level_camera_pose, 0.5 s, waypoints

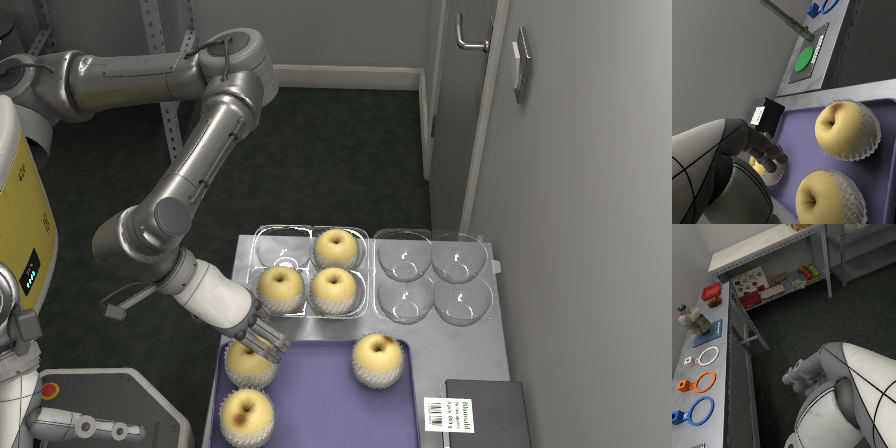R -232 751 358, 76 64 -12, -43 36 -83, 104, tips 9 -10 133, 25 112 135, 7 113 135, -11 113 131. L -126 915 669, 24 92 31, -85 5 53, 91, tips 10 3 134, 26 -105 136, 7 -104 135, -11 -43 72. Base. Camera 1023, 0 71 70, 100 0 0
R442688340576564488457536417104t500500500i500500500m500500500r500500500 L468729417524592531415505553091t500500500i500500500m500500500r500500500 B500500500

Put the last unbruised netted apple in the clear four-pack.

L468731416525592530416505553091
